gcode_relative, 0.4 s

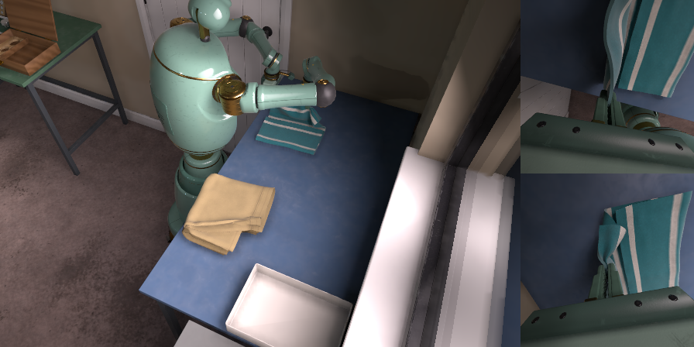R 475 -159 105, 0 0 -100, -76 -64 0, 5. L 358 -35 103, 0 0 -100, -77 -64 0, 3. Base. Camera -404 -1280 1338, 31 55 -77, 87 -49 0

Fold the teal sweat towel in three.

T1 G91 G1 X4.9 Y3.7 Z0.4 A0.0 B0.0 C0.0 S6.4
T2 G91 G1 X6.1 Y4.5 Z1.6 A0.0 B0.0 C0.0 S0.0
